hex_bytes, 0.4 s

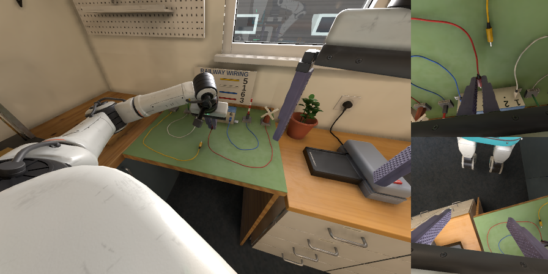R 189 160 151, 0 100 0, -76 0 65, 128. L 32 372 507, 13 87 48, -97 0 26, 11. Camera 439, 0 66 75, 100 0 0

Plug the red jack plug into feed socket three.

8008008008008008000005BE9889E380580680DFFC
